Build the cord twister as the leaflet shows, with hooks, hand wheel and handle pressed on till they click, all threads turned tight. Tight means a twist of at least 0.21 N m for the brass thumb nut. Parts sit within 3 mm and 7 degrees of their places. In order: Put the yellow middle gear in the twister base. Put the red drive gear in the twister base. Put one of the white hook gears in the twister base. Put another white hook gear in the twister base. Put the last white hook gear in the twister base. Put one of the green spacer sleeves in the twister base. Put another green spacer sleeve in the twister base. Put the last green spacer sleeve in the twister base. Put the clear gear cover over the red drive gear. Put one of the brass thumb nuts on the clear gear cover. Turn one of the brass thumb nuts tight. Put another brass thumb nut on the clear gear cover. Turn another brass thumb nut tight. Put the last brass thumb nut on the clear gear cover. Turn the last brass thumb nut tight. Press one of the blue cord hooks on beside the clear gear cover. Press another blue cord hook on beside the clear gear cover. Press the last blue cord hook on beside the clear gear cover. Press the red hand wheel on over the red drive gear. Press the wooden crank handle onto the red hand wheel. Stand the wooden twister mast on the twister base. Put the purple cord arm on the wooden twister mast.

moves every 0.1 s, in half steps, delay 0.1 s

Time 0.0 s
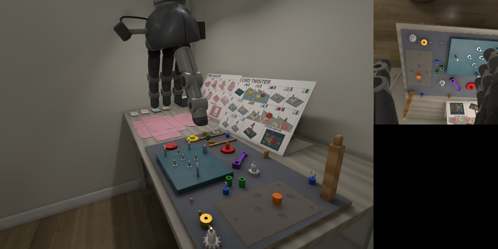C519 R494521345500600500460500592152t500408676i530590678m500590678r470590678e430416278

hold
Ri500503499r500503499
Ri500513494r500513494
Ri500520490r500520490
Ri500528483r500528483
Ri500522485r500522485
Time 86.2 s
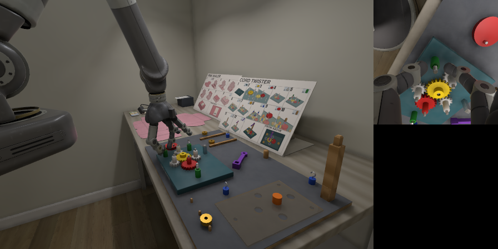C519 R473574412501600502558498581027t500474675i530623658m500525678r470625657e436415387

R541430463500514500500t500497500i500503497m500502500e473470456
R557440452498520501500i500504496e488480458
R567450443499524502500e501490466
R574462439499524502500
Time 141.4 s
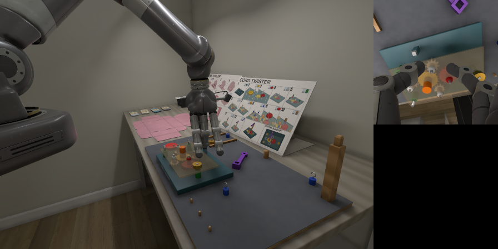C519 R509566401500600499511499401037t500469675i530622659m500529678r470622659e435432411

R508504529500462500500
R508504529502464499500
R508506527502464499500
R508506527500462500500
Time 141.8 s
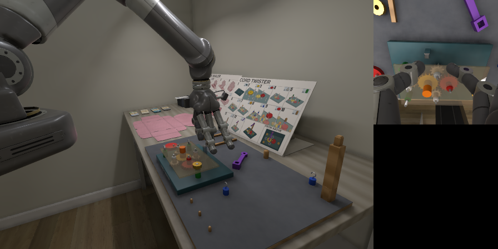C519 R511567408500600500540500408037t500469675i530622659m500529678r470622659e437432410

R510504526500462500500
R508504527500462500500
R508504527500462500500
R508506529500464500500
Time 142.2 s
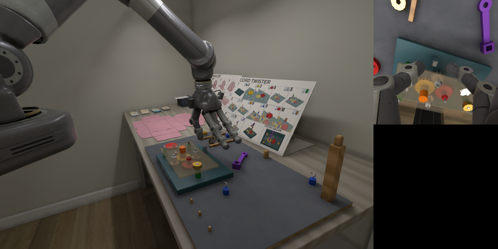C519 R513568414500600500565500424037t500469675i530622659m500529678r470622659e439433409

R508506529502464499500
R508506527502462499500
R510504526500462500500
R508504527500462500500
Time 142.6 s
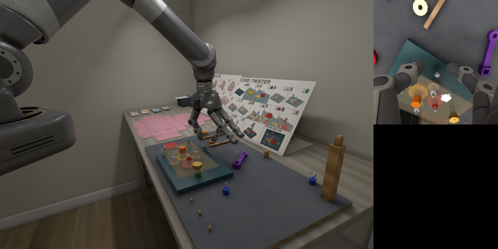C519 R514569420500600500584500446037t500469675i530622659m500529678r470622659e442434409

R506504529500462500500
R508504527500462500500
R510506526500464500500
R508506527502464499500
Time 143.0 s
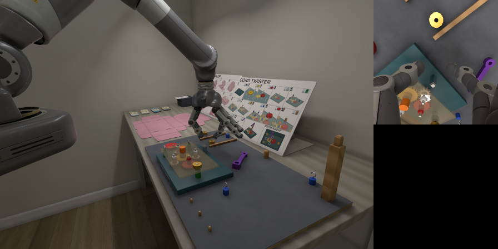C519 R516570426500600500596500473037t500469675i530622659m500529678r470622659e444435409

R508504527502462499500
R508504527500462500500
R508506527500462500500
R508506529500462500500
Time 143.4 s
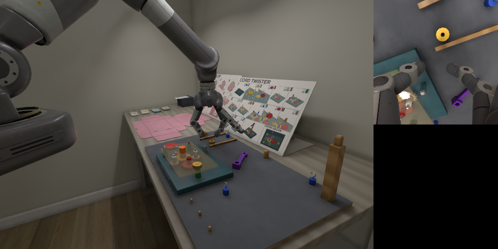C519 R518571432500600500600500502037t500469675i530622659m500529678r470622659e447437408

R510504526500462500500
R508504527500464500500
R508504527502464499500
R508510527502464499500
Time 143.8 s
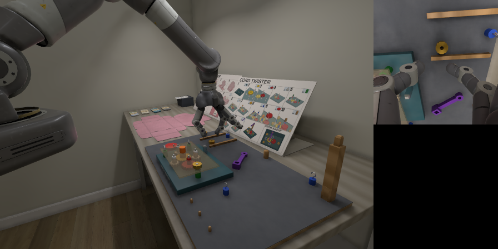C519 R520573438500600500595500531037t500469675i530622659m500529678r470622659e450440408

R506516521500470500500
R505522517500478500500
R503528510500488500500
R501524502500496500500
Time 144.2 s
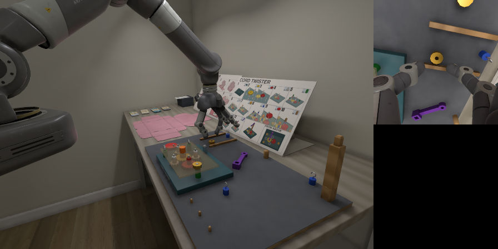C519 R521576443500600500585500552037t500469675i530622659m500529678r470622659e454443409

hold
hold
R500500500
hold
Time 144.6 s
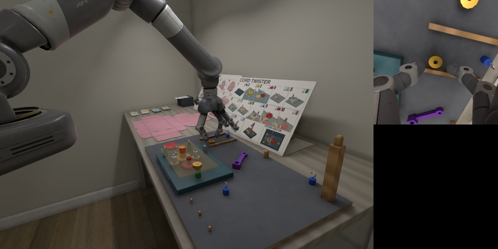C519 R521579444500600500584500554037t500469675i530622659m500529678r470622659e455445409

R501502502499500498500
R499502502494500495500
R499506502492500494500
R499514502490500493500
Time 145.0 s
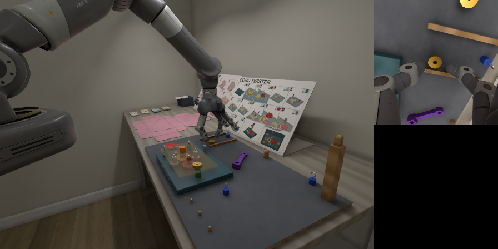C519 R521579444501600499584500554037t500469675i530622659m500529678r470622659e454446411

R499520502492498494500t500504500i500502498m500496500r500502498
R501524502
R500522500t500504500
Rt500504500i500503497m500496500r500503497
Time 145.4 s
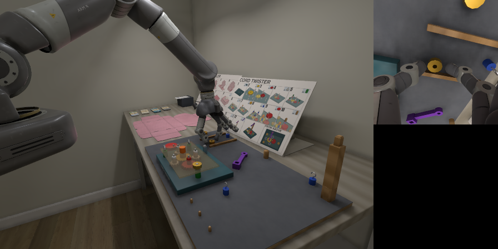C519 R521584444505600493584499555032t500471675i530622660m500527678r470622660e452449415

Rm500496501
Rt500504500
Rt500501500m500499500
Rt500504499i500502498m500494498r500501499
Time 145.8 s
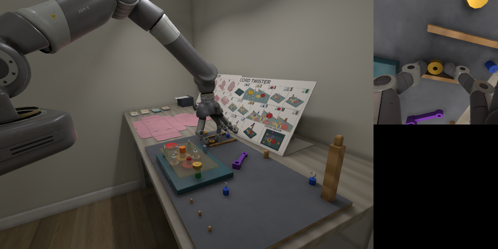C519 R521584444505600493584500554026t500473676i530621660m500523678r470621660e452450415

Rt500506499i500497503m500492497r500496503
Ri500493505r500493506
Ri500492506r500493505
Rt500506498i500492506m500493498r500495504
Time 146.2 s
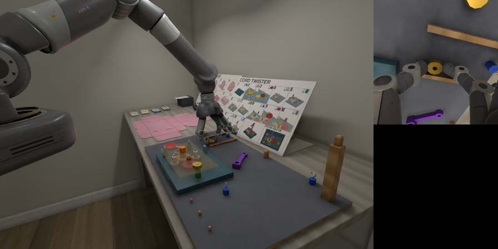C519 R521584444505600493584500555024t500474676i530617664m500521678r470615665e452450415

Ri500492505r500496503
Ri500493504r500494504
R500500500i500496502r500497502
R500494500i500494503
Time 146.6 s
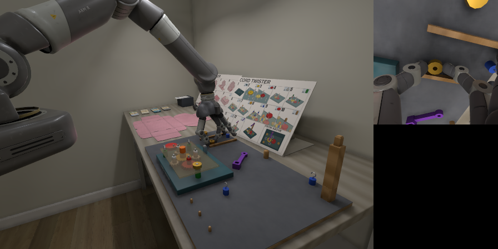C519 R521584444505600493584500555024t500474675i530606671m500521678r470609669e452450415

R499482498t500506499i500493504r500499501
R497468497t500504499i500495503m500495498r500499500
R486456489500494500500t500503500i500500499m500497499r500503498
R472448477498486501500i500505497r500505496
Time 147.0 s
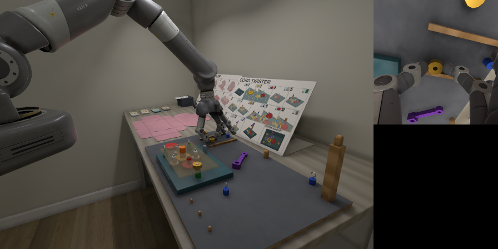C519 R521581444505600494584499554024t500475675i530600674m500522678r470606671e451447414

R456444463498480501500i500507496r500504497
R442448450500472500500i500507496r500503498e455424461
R433454442500468500500t500503499m500495499r500499500
R431460441498468501500t500504498i500501499m500494498r500498501
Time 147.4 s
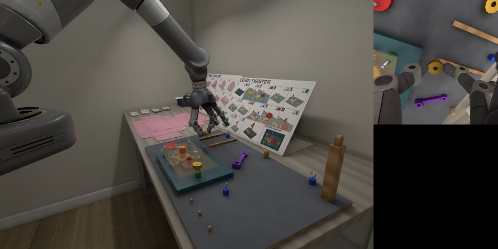C519 R512569436507600495574499567024t500475676i530606671m500522678r470611668e443433407

R439474447499472502500i500498501m500493498
R450488456499478502500t500505499i500495503m500492498r500494503
R466504470498484501500t500505498i500493504m500491497r500492504
R481516485498490501500i500492504r500492505
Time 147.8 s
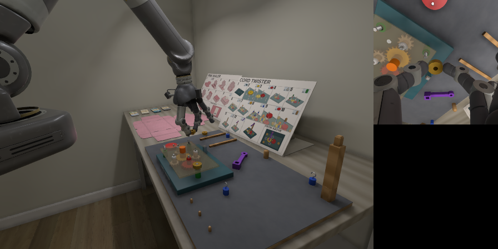C519 R498563424508600496558499581024t500475675i530606670m500522678r470608669e436420396

R492518494t500505499i500493503m500493498r500493504
Rt500503500i500499500m500496499r500498501
Ri500506497r500504498
Rt500503499i500509496r500508496
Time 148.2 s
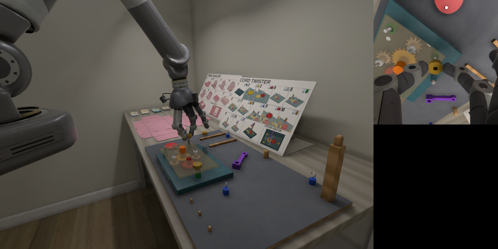C519 R496566422508600496555499584024t500475676i530598674m500522678r470599674e436420396

Ri500508496r500508496
R499502498i500506497r500505497
R499506496
R499510498i500502498r500502498
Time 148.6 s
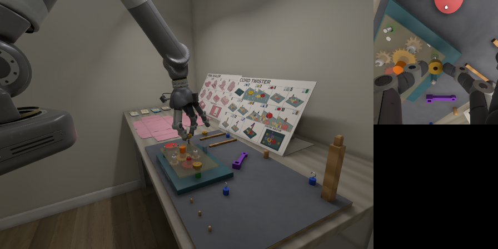C519 R496566422507600496555499584024t500475676i530608670m500522678r470608670e436420396

R500512500
R500512500
R500514500
R500512500
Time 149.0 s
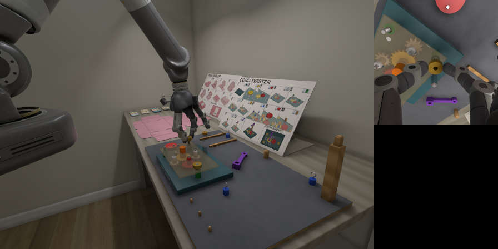C519 R496569422507600496555500584024t500475676i530609668m500522678r470609668e437421397

R500506500
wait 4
Rt500502499i500501500m500497499r500501500
Rt500501500i500501500m500499500r500501500
Rt500499500i500499500m500501500r500499500
Rt500498500i500499500m500502500r500499500
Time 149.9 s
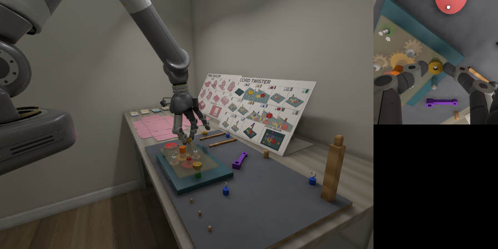C519 R496570422507600496555499584026t500474676i530609668m500523678r470609668e438422398

Rt500496500m500503500
Rt500496500m500504500
Ri500504497r500504497
Ri500508495r500509494
Ri500509494r500511492
R500500500501500502500i500508495r500510493
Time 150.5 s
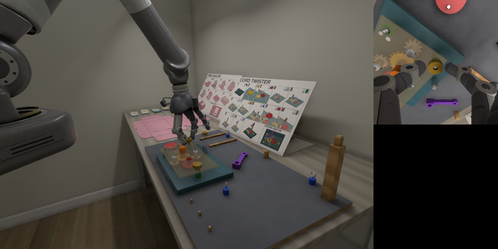C519 R496570422507600496555499584034t500470676i530613665m500527678r470613666e438422398

R500500500501500504500i500507494r500507495
R502500499504500505500i500505496
R502500499504500505500i500504497r500501499
R502500499504500505500
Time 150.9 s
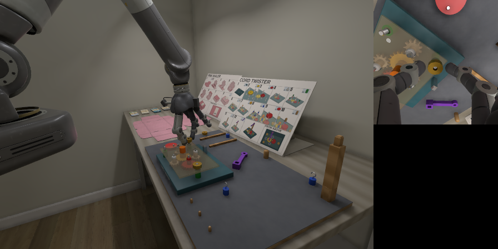C519 R496571422505600497555500584034t500470676i530622659m500528678r470624658e440422396

R500502500504500505500r500502498
R500502500504500505500
R502500499502500506500t500504500m500495500r500502498
R500500500501502504500t500505500m500494500
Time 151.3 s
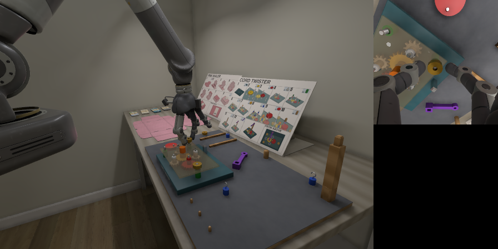C519 R496571422501600499555500584034t500470676i530625657m500528678r470623659e443423394

R500500500t500505500m500494500
Rt500501500m500498500
R500498500500506500500t500503499i500499501m500494498r500502498
R500500500500540500500t500507498i500495504m500489496r500498501
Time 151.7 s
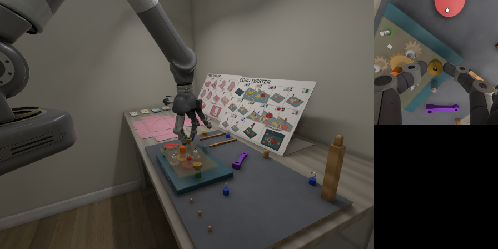C519 R496571422500600500555500583026t500473676i530625657m500523679r470622660e444423394

R500500500500576500500t500509497i500492507m500485494r500494505
R500500500500594500500t500509497i500492506m500487495r500493506
R500500500500598500500t500509497i500492506m500486495r500494504
R499500498500596500500i500492506r500495504
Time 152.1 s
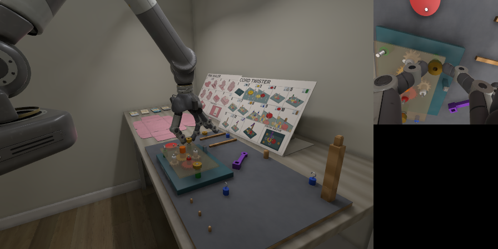C519 R496571422499600500588501547022t500475675i530618663m500521677r470615666e441424398

R499498498500596500500i500492505r500495503
R500498500500596500500i500492505r500494504
R500500500500596500500i500492505
R498500501500596500500i500492505r500495503e466518541
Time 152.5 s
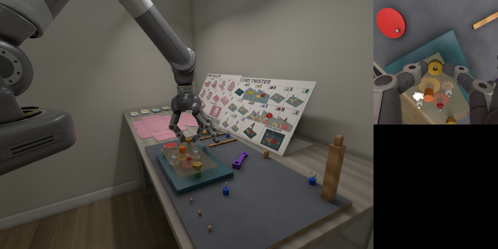C519 R496571422499600500597501475022t500475675i530608670m500521677r470608670e435426405

R498498501499590498500t500507498i500495503m500490497r500498501
R498498501499556498500t500502499i500501499m500496499r500501499
R500500500500512500500t500499500i500505497m500501500r500503498
R500500500501458502500t500497500m500501499
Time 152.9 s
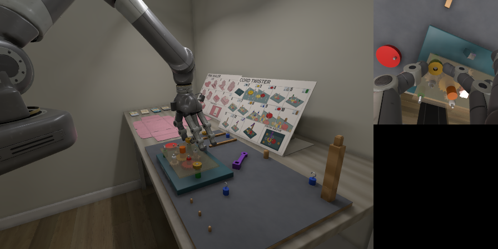C519 R496571422501600500564500423023t500476675i530601674m500522678r470604672e429429412

R500500500500412500500t500497500i500503498m500502499
R500500500500394500500
R500498500500390500500
R500498500500390500500
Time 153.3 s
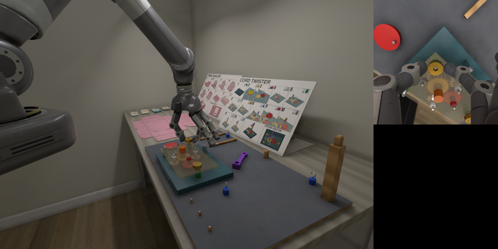C519 R496571422500600500594500467028t500472675i530606671m500524677r470606671e434427406

R500500500500392500500i500503499m500501500r500503499
R500500500500394500500i500510493m500502500r500510493
R500500500500394500500i500513491m500502501r500513491
R500500500500392500500i500506495r500511492
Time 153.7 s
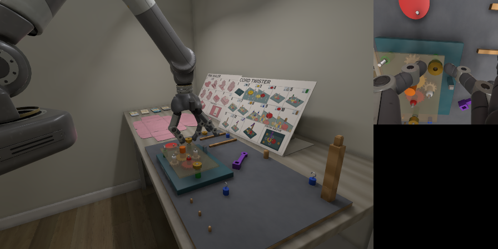C519 R496571422500600500587500549029t500472675i530612668m500525677r470610669e440423398

R500498500500392500500i500507495r500509493
R500498500500394500500t500499500i500505496r500505495
R500500500500394500500r500503497
R500502500498392501500i500506494r500503498
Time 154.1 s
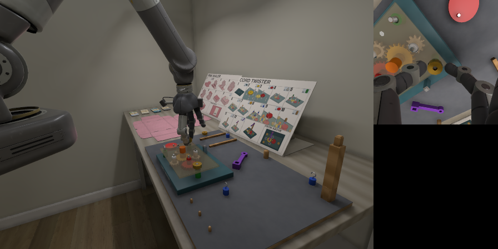C519 R496571422500600500523500597031t500472675i530618663m500526678r470622659e446422390

R500500500498392501500
R498500501500394500500i500505496
R498500499500394500500i500503497e519500472
R499500498500392500500
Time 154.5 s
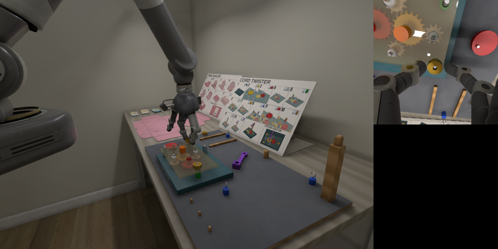C519 R496571422500600499443501582032t500471676i530620661m500526678r470624657e452422384

R500500500501400502500t500503500i500504497m500496500
R500500500501438502500t500504500m500495500
R500500500500478500500
Rt500499500m500499499
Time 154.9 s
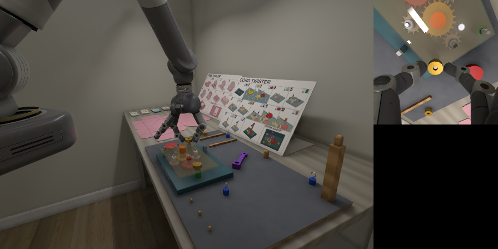C519 R496571422500600500404500528027t500473675i530622659m500524678r470624658e456423378

R500500500500512500500t500503499i500499501m500494498r500499500
R500500500500550500500t500507498i500493506m500489496r500496503
R500500500500588500500t500509497m500486495r500492506
R501500502500606500500i500492506r500493505
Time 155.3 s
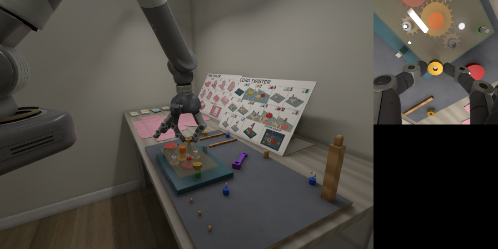C519 R496571422500600500409500541023t500474675i530622659m500521677r470619662e455422379

R502500501500608500500t500508498i500492506m500487496r500495504e473498537
R502500499500608500500i500492506r500498501
R500500500500608500500i500492505
R502500499500608500500i500492505
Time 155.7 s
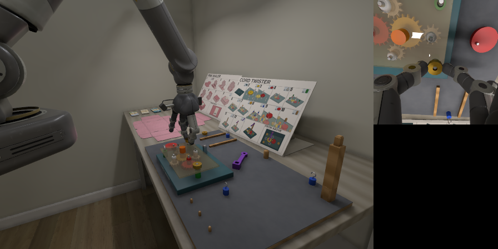C519 R496571422500600500469500595022t500475675i530613667m500520677r470608670e450422386

R502500499500606500500i500492505r500502498
R500500500500606500500i500492505
R500500500500608500500
R500500500500608500500
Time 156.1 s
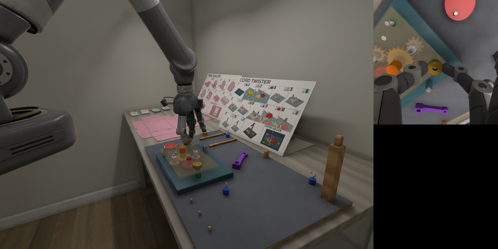C519 R496571422499600500549500587022t500475675i530603673m500520677r470602674e445423393

R500500500500608500500
R499500498500608500500
R499500498500606500500
R500500500500606500500
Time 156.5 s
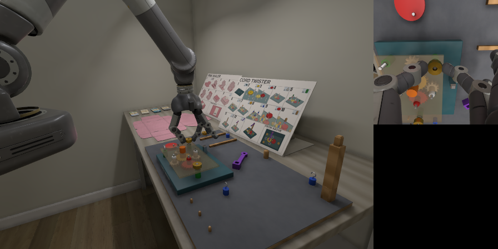C519 R496571422500600501598500522022t500475675i530600675m500520677r470602674e439424400

R498500501500608500500e465518546
R498500501500608500500
R498500501500600500500t500506498i500499500m500490497r500505497
R500500500500562500500t500502500m500496499r500502499
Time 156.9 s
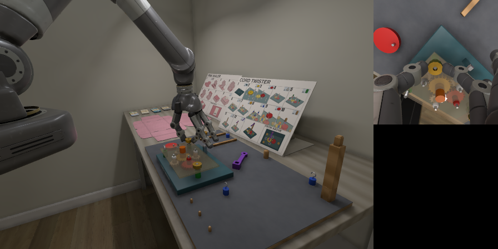C519 R496571422500600501582500443022t500475675i530600675m500521678r470602674e432428409

R500500500500520500500t500499500i500501500m500501500r500501500
R500500500500502500500t500497500i500501500m500502500
Rt500496500m500502500
Rt500497500r500498501
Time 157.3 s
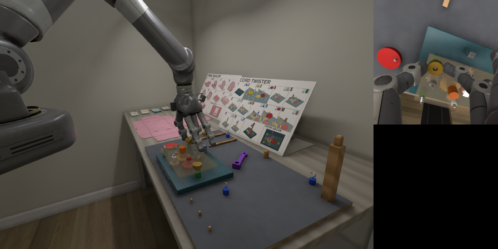C519 R496571422500600501563500422025t500474676i530600674m500523678r470602674e429429412

Rt500499500i500504497m500502500r500503498
R500500500500492500500r500503499
R500500500500454500500i500510494m500502500r500509494
R500500500500412500500i500515490r500513491
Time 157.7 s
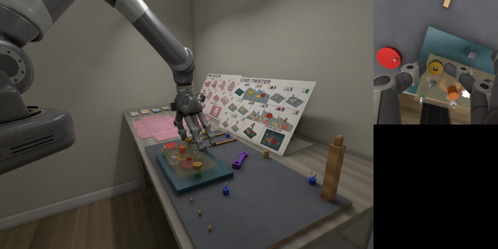C519 R496571422500600501565500424030t500471676i530602673m500525678r470604673e429429412

R501500498500394500500i500516489r500508494
R502500499500392500500i500513490m500501500r500514489
R501498502500392500500i500509493
R500498500500392500500r500509493
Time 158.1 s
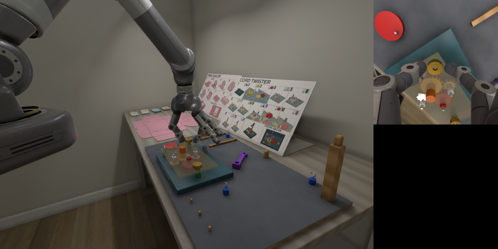C519 R496571422500600501599500488031t500471676i530619662m500526678r470613667e436425404

R498500501500394500500
R500500500500394500500i500501499r500505496
R500500500498392501500r500505495
R500500500500392500500
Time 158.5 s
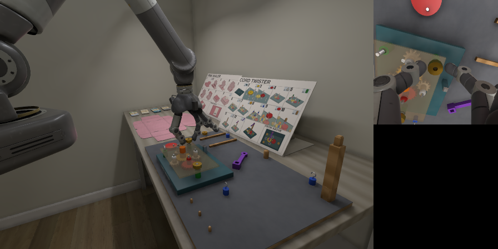C519 R496571422500600500576500565032t500471676i530624658m500526678r470621661e442423396

R500500500500394500500r500504496
R500500500500394500500i500502498
R498500501500392500500
R498500501500392500500e519500474
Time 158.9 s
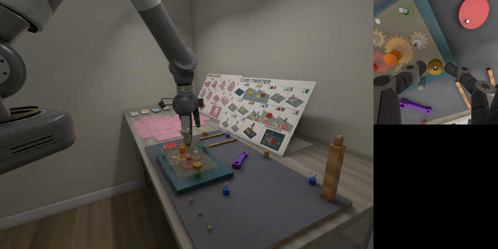C519 R496571422500600500502500600032t500471676i530623659m500526678r470621660e448422389

R499500498500394500500r500505496
R500500500500394500500i500503497
R500500500500392500500r500503497
R499500498500400500500t500504500i500502498m500495500
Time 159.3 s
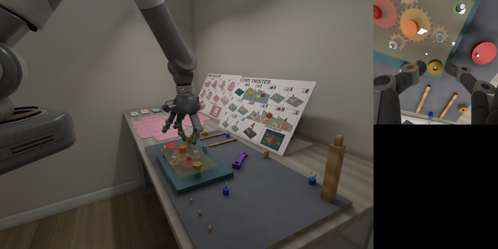C519 R496571422500600500427500569032t500471676i530623659m500526678r470624657e453422382

R499500498500438500500t500505500
hold
Rt500502499i500502498m500496498r500499501
R498500501500510500500t500505498i500499501m500491496r500494506
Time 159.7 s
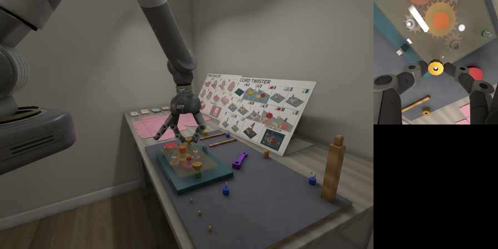C519 R496571422501600500404501526025t500475676i530622660m500523678r470625657e456422378

R500500500500548500500t500508497i500495504m500486495r500493506
R500500500500588500500i500492506r500493506
R500500500500606500500t500509497i500491507m500487496r500492506
R500500500500608500500i500492506r500492506
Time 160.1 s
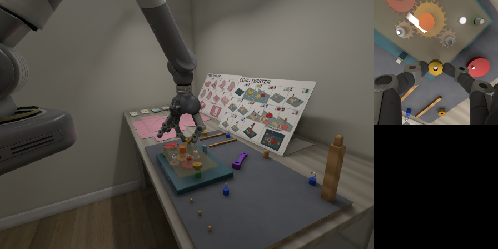C519 R496571422500600500419500558022t500476675i530617664m500521677r470619662e454422381

R500500500500608500500i500492505r500492506
R501500502500608500500i500496502r500492505e473502537
R502500499500608500500i500497502r500492505
R502500499500608500500i500494503
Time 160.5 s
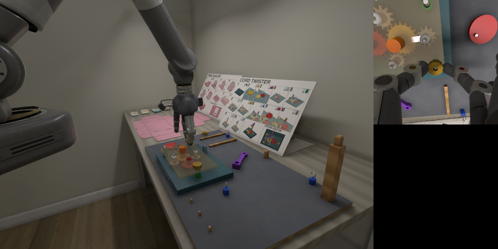C519 R496571422500600500489500599022t500476675i530607671m500521677r470609669e449422388

R502500499500606500500r500494503
R500500500500606500500i500496502
R500500500500608500500i500496502r500496502
R500500500500608500500i500495502r500495502
